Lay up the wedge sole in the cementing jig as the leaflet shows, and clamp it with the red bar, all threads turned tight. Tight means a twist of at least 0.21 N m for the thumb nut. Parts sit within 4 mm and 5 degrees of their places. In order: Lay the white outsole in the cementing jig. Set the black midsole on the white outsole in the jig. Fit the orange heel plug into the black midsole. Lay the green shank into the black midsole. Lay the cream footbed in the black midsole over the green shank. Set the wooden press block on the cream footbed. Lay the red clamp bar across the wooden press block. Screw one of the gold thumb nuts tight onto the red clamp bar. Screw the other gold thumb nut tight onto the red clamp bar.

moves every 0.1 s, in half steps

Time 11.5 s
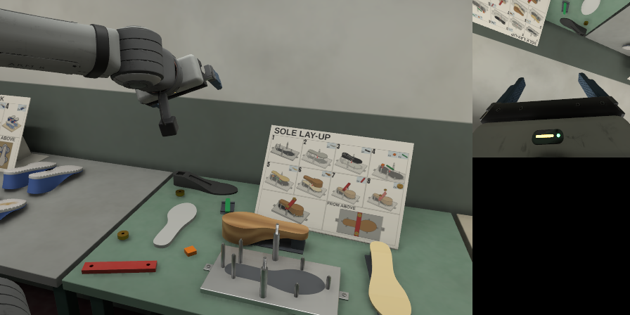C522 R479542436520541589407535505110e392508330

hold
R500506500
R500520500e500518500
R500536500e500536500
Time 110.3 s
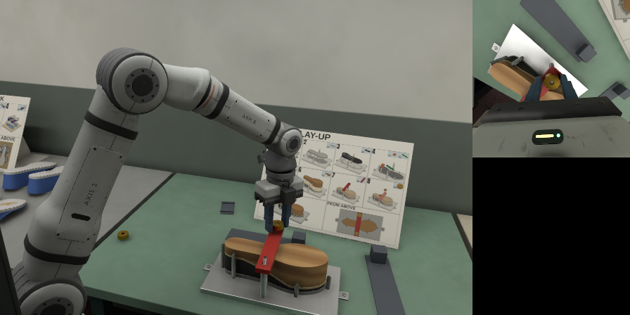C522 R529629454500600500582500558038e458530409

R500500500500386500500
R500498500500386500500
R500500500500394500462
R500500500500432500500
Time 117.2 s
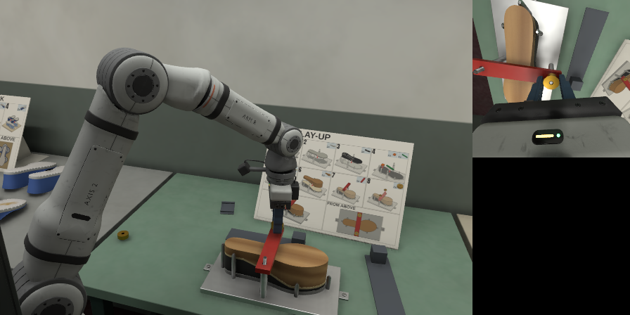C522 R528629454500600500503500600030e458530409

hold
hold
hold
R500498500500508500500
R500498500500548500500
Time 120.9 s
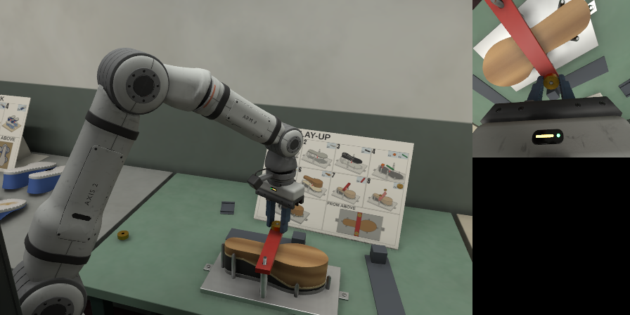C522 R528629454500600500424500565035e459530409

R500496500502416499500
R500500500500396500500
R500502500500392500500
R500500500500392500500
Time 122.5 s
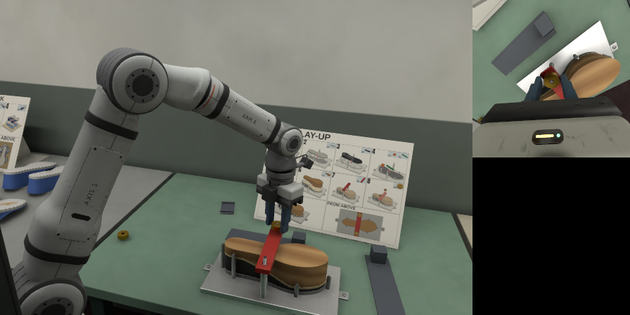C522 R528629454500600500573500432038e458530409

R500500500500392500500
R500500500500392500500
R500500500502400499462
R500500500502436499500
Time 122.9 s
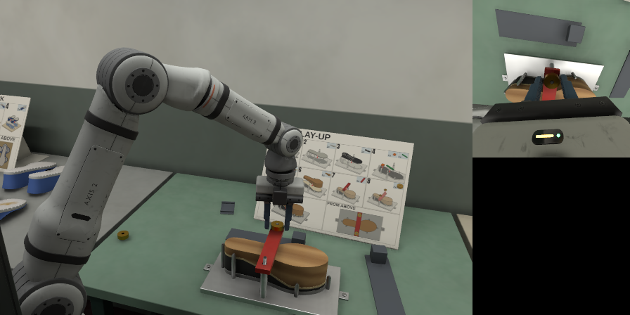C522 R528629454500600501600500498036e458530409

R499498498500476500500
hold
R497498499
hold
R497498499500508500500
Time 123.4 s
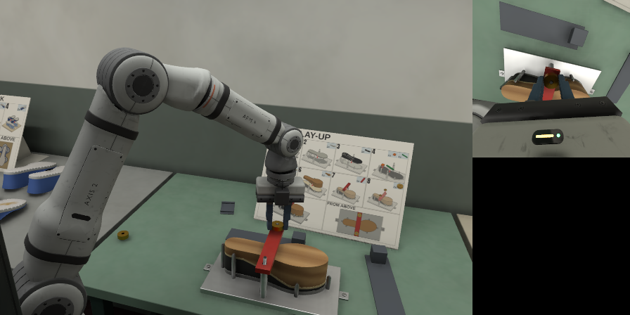C522 R529629454500600501600500502029e458530409

R497498499500546500500
R497498499500588500500
R497498499498610501500
R497498499498616501500
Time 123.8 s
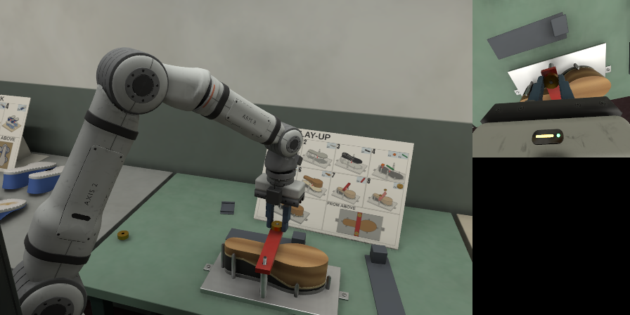C522 R529629454500600500583500444029e458530409

R497498499500616500500
R497498499501616502500
R497498499501616502500
R497498499501616502500
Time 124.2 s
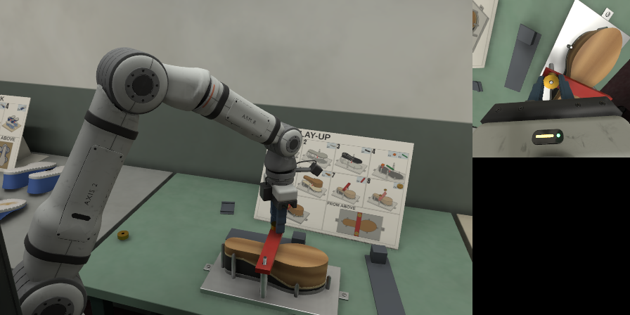C522 R529629454500600500514500401029e458530409

R497498499501616502500
R497498499501614502500
R497498499501614502500
R497498499501616502500
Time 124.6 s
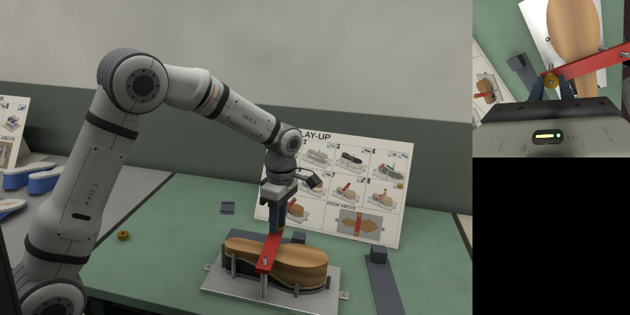C522 R529629454500600499437500422029e458530410

R497498499503616501500
R497498499503614501500
R497498499503606501500
R497498499503598501500
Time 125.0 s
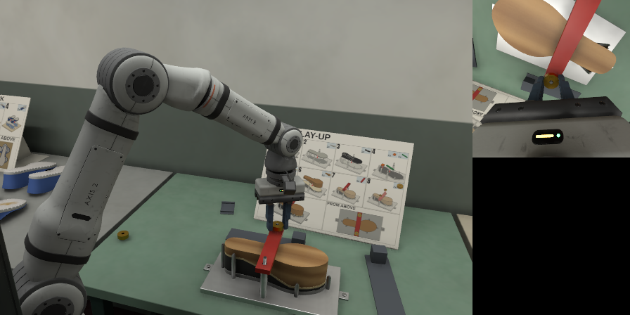C522 R529629454500600500401500488029e458530409

R497498499501588502500
R497498499501580502500
R497498499500572500500
R497498499500562500500
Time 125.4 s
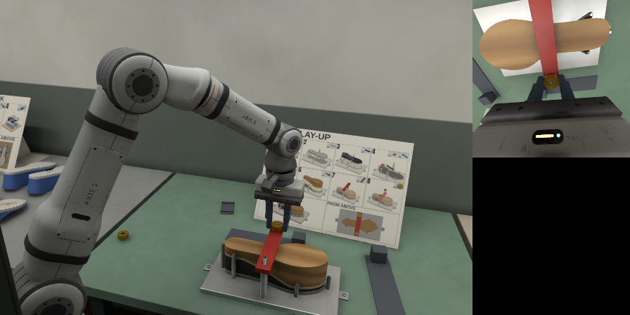C522 R529629454500600500408500538030e458530409

R497498499501540502500
hold
hold
R498498501500506500510
R498498501500506500507
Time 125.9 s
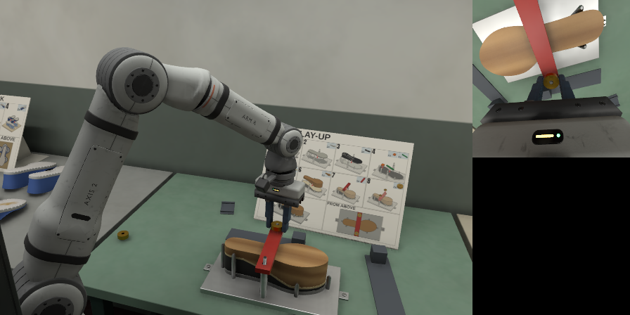C522 R529629454500600500412500547030e458530409

hold
hold
hold
hold
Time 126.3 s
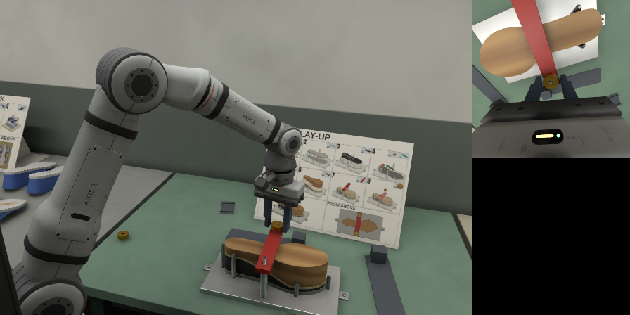C522 R528629454500600500413500549037e458530409

hold
hold
R494480501500496500500
R483464503500488500515
R452464513502464496500
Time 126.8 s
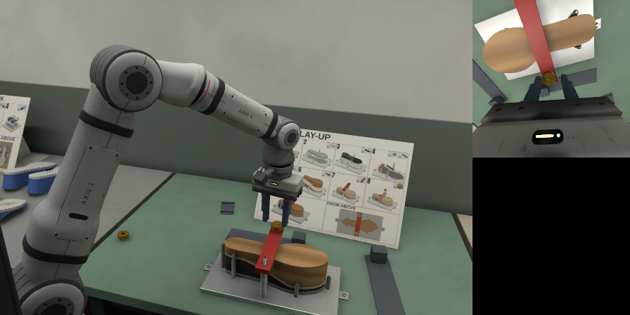C522 R526624455500600501410500543044e456529408

R417480522505442492500
R393496528504424491500
R381508528504416491500
R375518529502412492500
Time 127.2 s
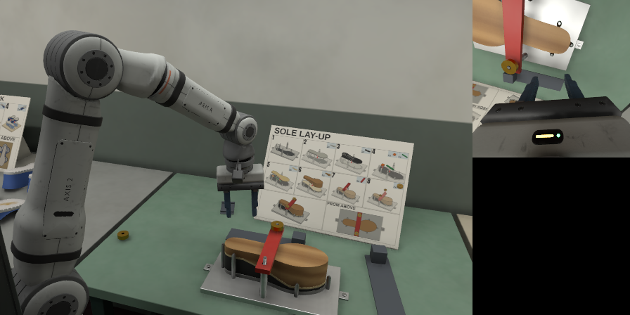C522 R503624461506600505401507488052e441523403

R375524529500412493500
R378530530499412494500
R378532530497414495500
R377532528495414496500
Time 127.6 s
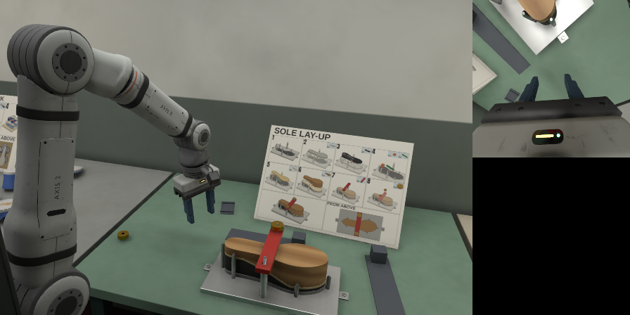C522 R477630468507599508428510431052e431521400

R377532528495414496500
R377534528495414499500
R375534529493412500500
R375536529491412501500
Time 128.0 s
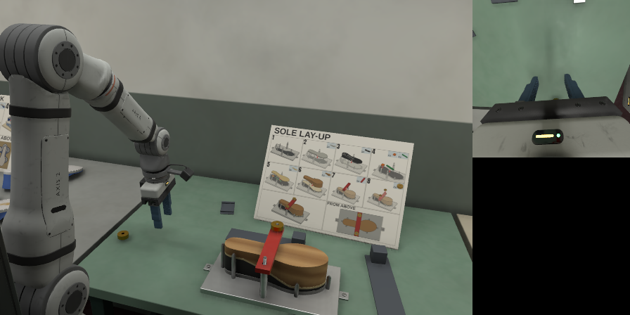C522 R451638474505600506484507401052e426520402

R377534528489414502500
R387532526492422502500
R402530524493432504500
R424524518495448503500
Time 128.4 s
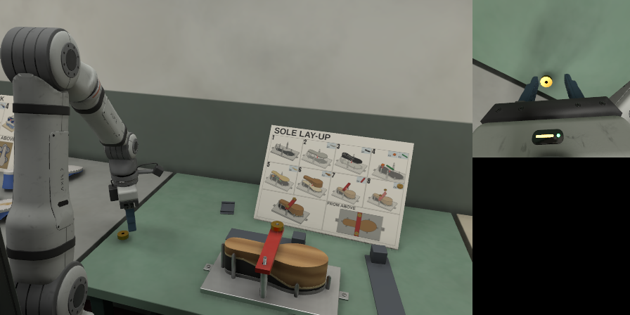C522 R429644480501600502538501407052e422522410

R446516514495462503500
R472508508497480502500
R490504503
R500500500501500502500
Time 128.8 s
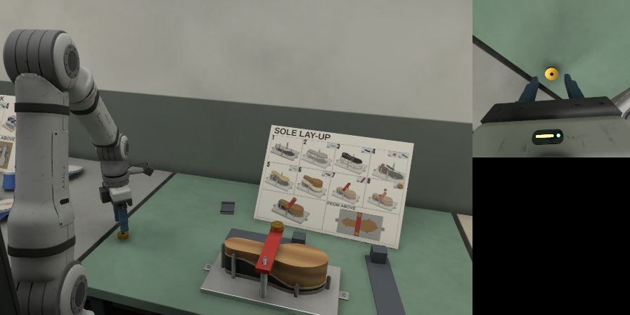C522 R424646481501600500549500413052e421523414

hold
hold
hold
hold
R503514501500500500488
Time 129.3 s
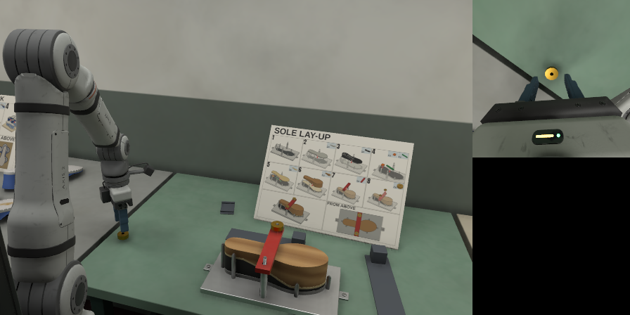C522 R424646481500600500549500413052e421523414

R503528501500502500500
R502536499
R501534497
R499530498
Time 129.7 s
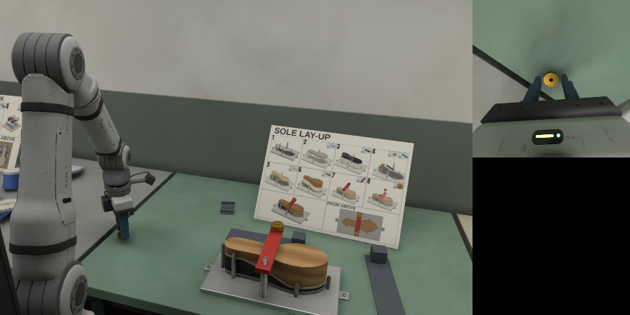C522 R424653481500600500548500412040e421525419

R500522500
hold
R500502500
hold
hold
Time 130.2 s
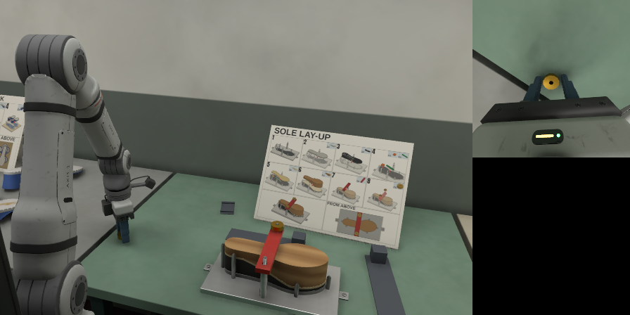C522 R424655481500600500548500412040e421526421

R500500500500500500460
hold
hold
hold
hold
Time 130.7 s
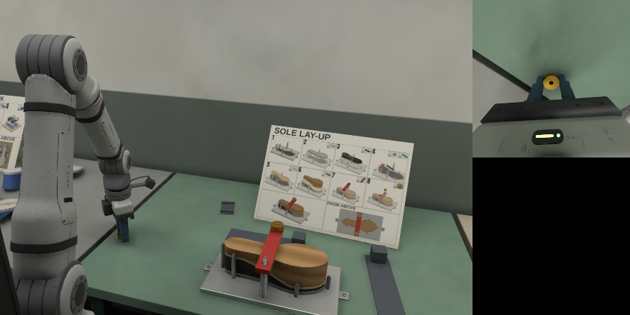C522 R424655481500600500548500413031e421526421

hold
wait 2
R506480499500496500500
R514460496502490499500
R535444488510472497500
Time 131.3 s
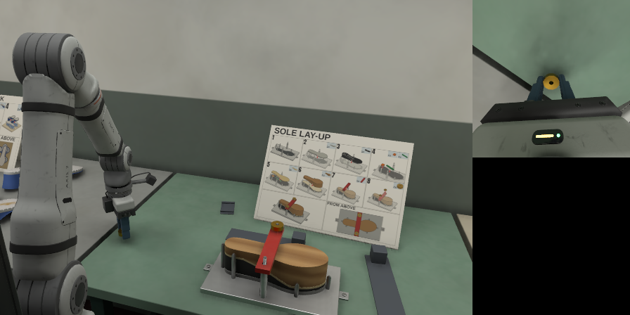C522 R426651481500600501551501414030e421525418

R558442479516456495500
R579444473520442490500
R589448469523434484500
R594454466520430476500
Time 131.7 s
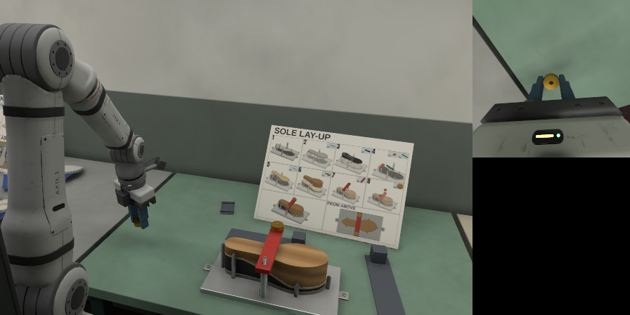C522 R440640475503599516581506441030e423520399

R597458460517430471500
R601462458511430465500
R601462455507430461500
R604464448497430460500
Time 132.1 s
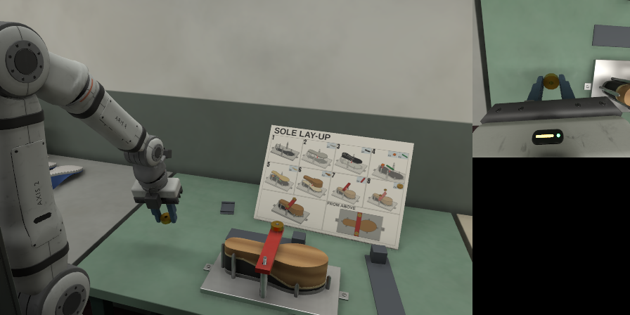C522 R461632466514594530599488489030e420519384

R606468443487430459500
R605470438479428461500
R603472435472426466500
R599476433466428474500
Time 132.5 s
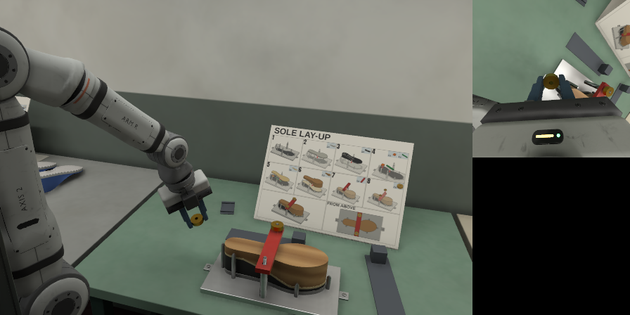C522 R482625453524593527584466543030e416519380

R597480432462430483500
R589484432461430493500
R585486432463430501500
R581490432467430508500
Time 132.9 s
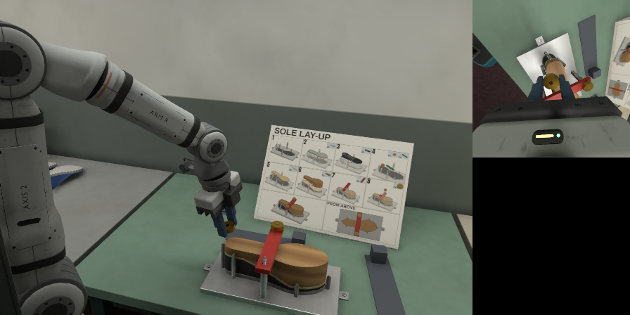C522 R500621438518597513548479585030e422519386

R576494433471432513500
R568498438476438515500
R557504444483444515500
R542512458488458512500
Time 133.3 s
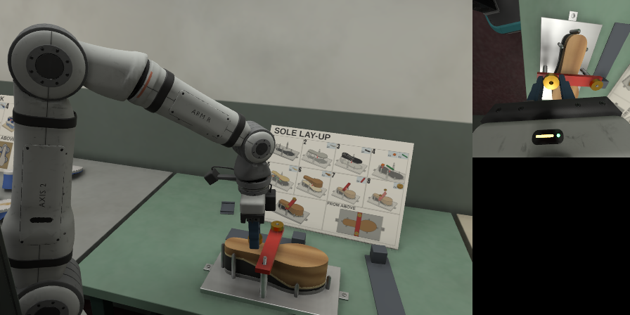C522 R514620425504600502506497600030e436520391

R528518473494472509500
R513514487498484504500
hold
hold
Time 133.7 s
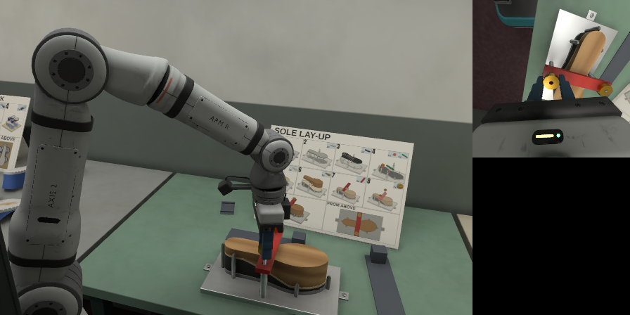C522 R518623421500600500492500600030e441521392

hold
hold
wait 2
R500506500
R501514502497502499500
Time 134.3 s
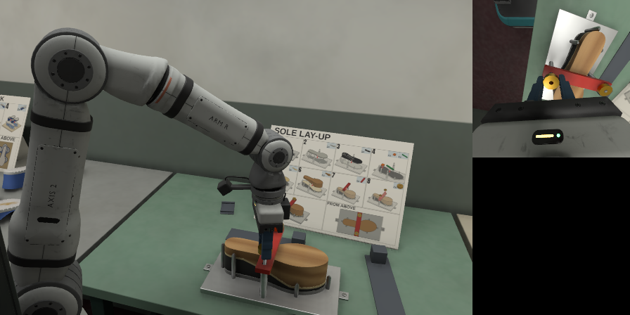C522 R518623421500600500492500600030e441521392

R501518502
R500518500
R499518498
R500518500
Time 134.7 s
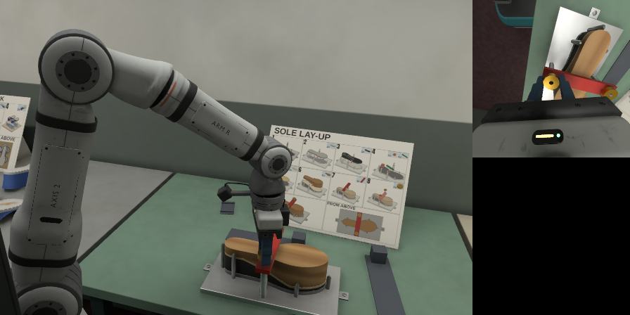C522 R518627421500600499493501600030e443522393

R500510500
R500502500500506500500
R500502500500544500500
R500502500500588500500
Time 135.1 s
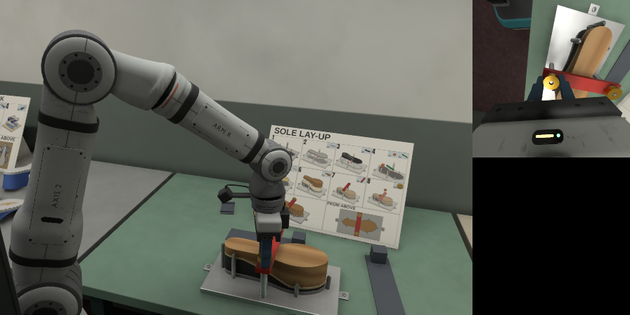C522 R518628421500600499506501600030e444522394

R500502500500610500500
R500502500502614499500
R500502500501614497500
R500502500499614498500
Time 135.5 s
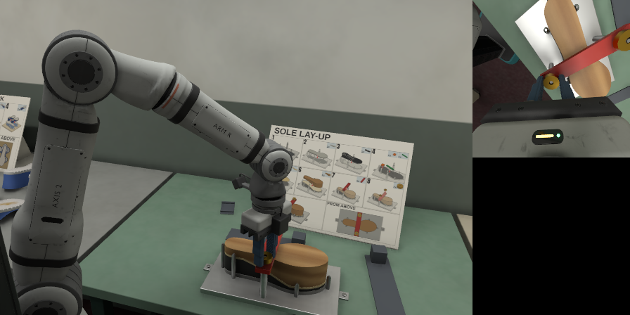C522 R518628421500600499576501565030e444522394

R500502500500614500500
R499502498502612499500
R499502498499612498500
R497502499499614498500
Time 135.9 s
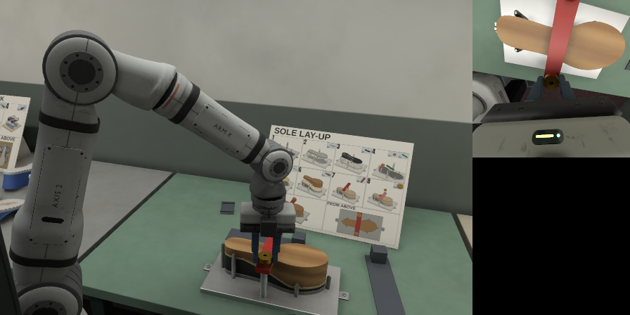C522 R518628421500600499599500489030e444522394

R497502499499614498500
R497502499499614498500
R497502499500614500500
R497502499500614500500
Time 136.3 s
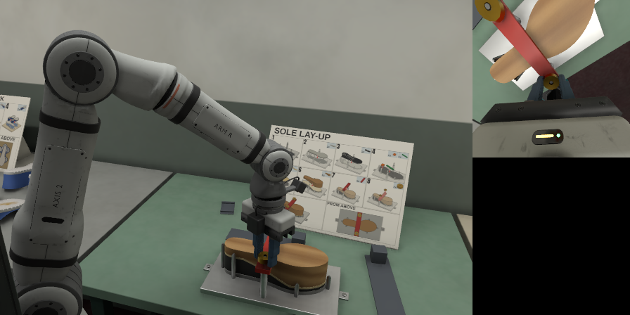C522 R519629421500600499559499420030e444522394

R497500499499614498500
R496500500499614498500
R496500500499614498500
R496500500500614500500
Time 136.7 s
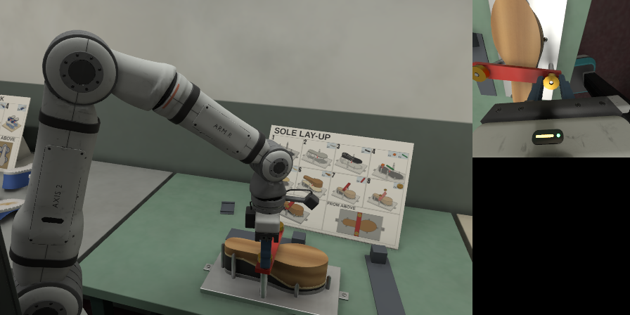C522 R519629421500600499481499402030e444522394

R496500500500614500500
R497500502502614499500
R497500502502612499500
R497500502502612499500
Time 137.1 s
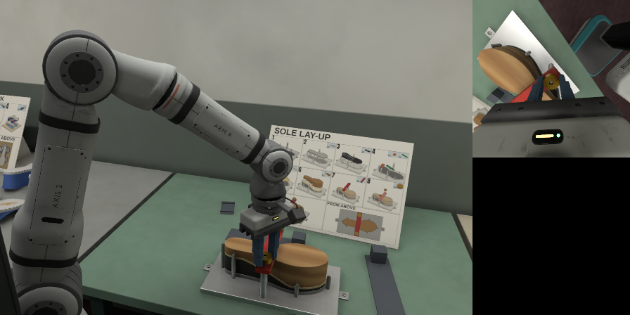C522 R518629421500600499415499447030e444522394

R497500502502614499500
R497500502502614499500
R497500502501614497500
R498500501499614498500
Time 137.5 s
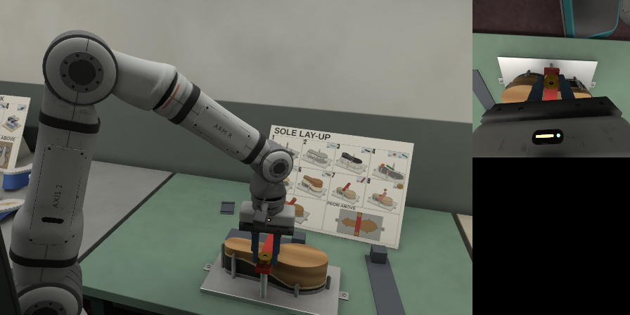C522 R518629421500600499403500526030e444522394

R498500501499614498500
R498500501499606498500
R498500501499568498500
R498500501499526498500
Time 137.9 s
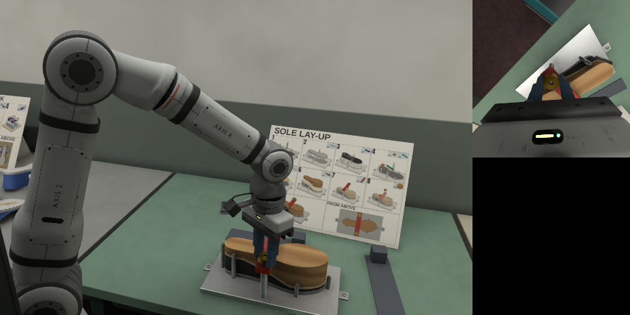C522 R518629421499600499442500582030e444522394

hold
hold
R498500501500500500510
R498500501500492500507
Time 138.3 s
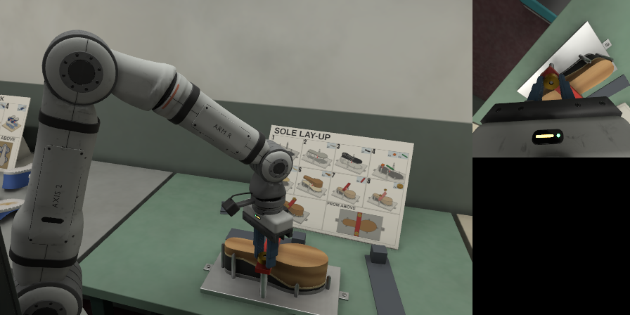C522 R518629421500600499444500583032e444522394

R498500501500456500500
R500500500500418500500
R502500499500398500500
R500500500498394501500
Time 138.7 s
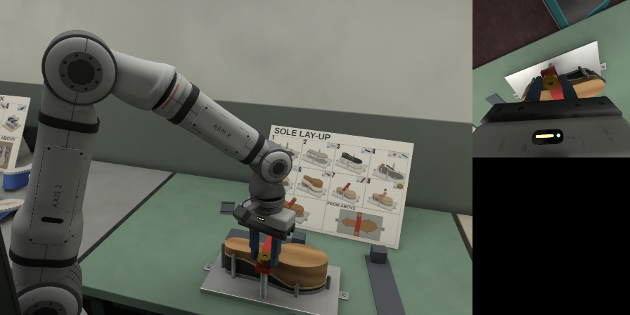C522 R518629421500600499411500546037e444522393

R500500500498394501500
R500500500500394500500
R500500500501394502500
R500498500501392502500
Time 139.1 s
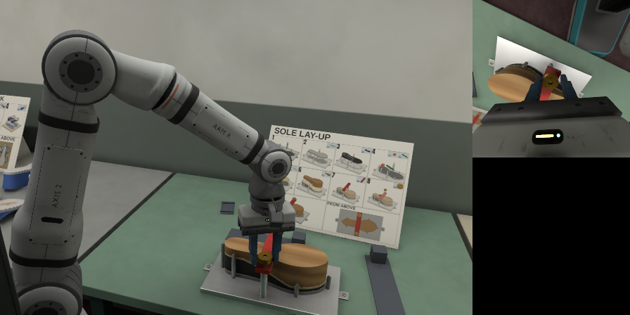C522 R518629421500600499404500471037e444522394

R501500502500392500500
R500500500500394500500
R500500500498394501500
R502498499498394501500
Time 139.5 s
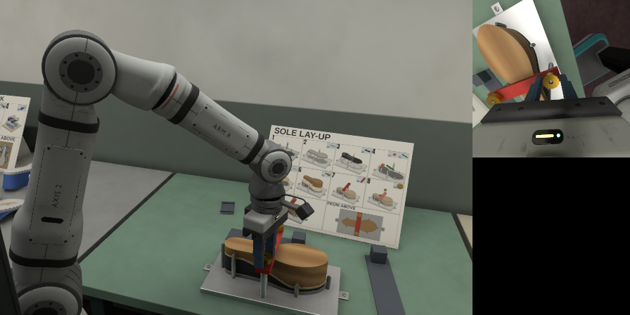C522 R518629421500600499453499412037e444522394

R500500500500394500500
R500500500501394502500
R500500500499394503500
R500500500498394501500
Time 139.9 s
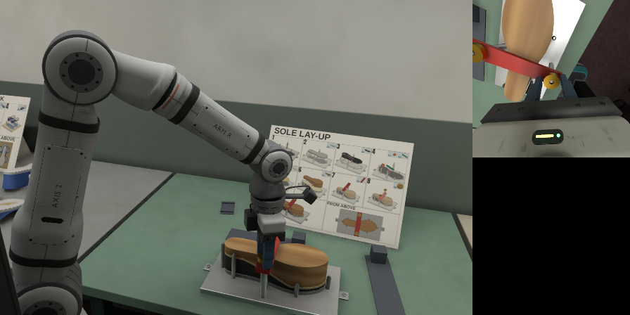C522 R518629421500600499528499404037e444522394

R500500500500394500500
R500498500500394500500
R500500500500394500500
R500500500498394501500
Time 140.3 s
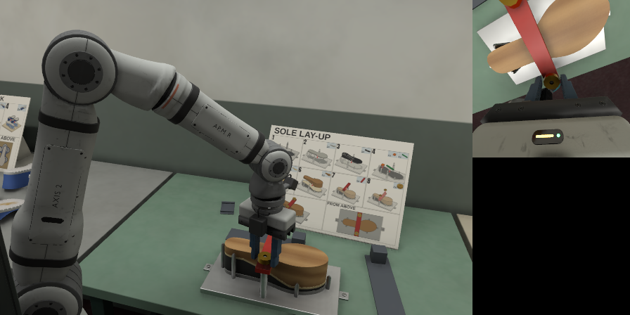C522 R518629421500600499587499451037e444522394

R500500500498394501500
R500500500501394502500
R499500498501394502500
R499500498500394500500
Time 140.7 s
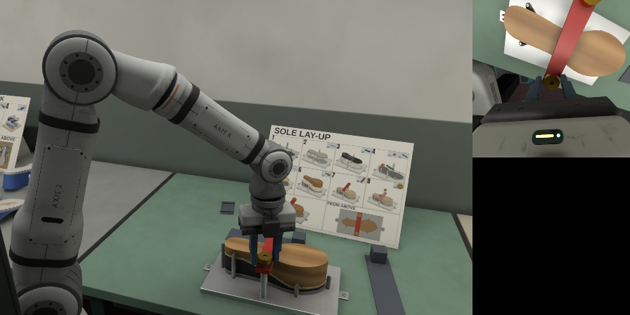C522 R518629421500600499596500527037e444522394

R500500500500392500500
R501500502498400501463
R500500500498436501500
R500500500500476500500
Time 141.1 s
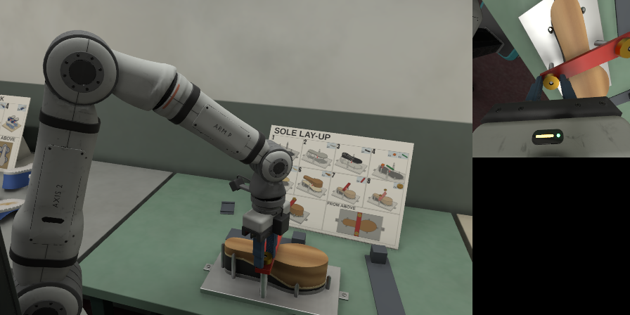C522 R518629421500600499560501580031e444522394

hold
hold
hold
R500498500500508500500
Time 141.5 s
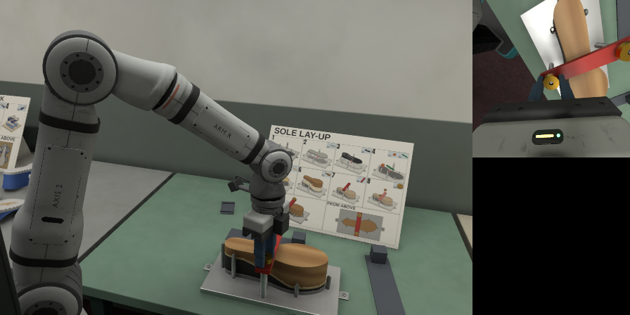C522 R518629421500600499559501581030e444522394

R500498500500544500500
R500498500500582500500
R500498500500602500500
R499498498499606498500
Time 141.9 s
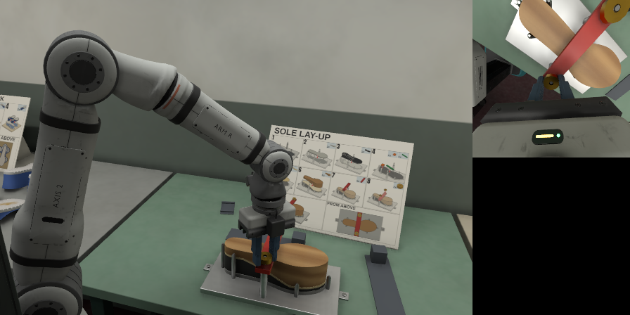C522 R518629421499600499594501534029e444522394

R499498498499606498500
R499498498501606497500
R499498498501606497500
R497498499499608498500
